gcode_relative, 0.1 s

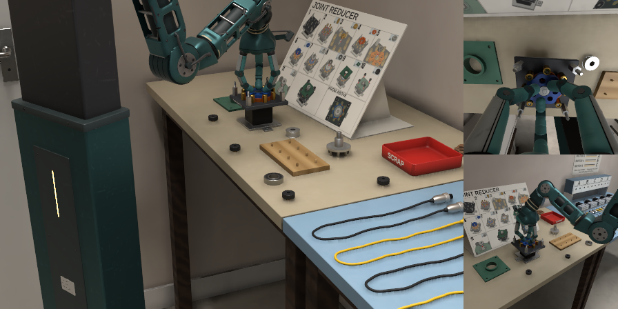R 464 -1 948, 1 0 -100, -82 -58 0, 19, tips 0 -11 151, 19 11 152, -19 11 152. Base. Camera -900 -1110 1477, 69 61 -38, 65 -76 -3

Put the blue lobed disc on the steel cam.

G91 G1 X0.0 Y0.0 Z0.0 A0.0 B0.0 C0.0 S28.4
